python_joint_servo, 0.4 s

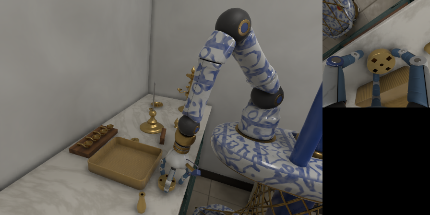R joints -46 42 -3 129 -19 1 33, 343 251 23, 14 7 -99, 85 50 16, 75, tips 0 -42 147, 42 24 147, -40 23 147. Torso joints 576. Base. Camera 223 780 555, 30 -87 -39, -93 -36 7
arm.servo_j([-0.808, 0.727, -0.060, 2.249, -0.336, 0.016, 0.576])
arm.gripper.move(0.075)
arm.move_thumb(0.000, -0.042, 0.147)
arm.move_index(0.042, 0.024, 0.147)
arm.move_middle(-0.040, 0.023, 0.147)
torso.move(0.576)
base.move(0.000, 0.000, 0.000)

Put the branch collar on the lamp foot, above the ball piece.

arm.gripper.move(0.070)
arm.move_thumb(0.000, -0.034, 0.147)
arm.move_middle(-0.039, 0.023, 0.147)
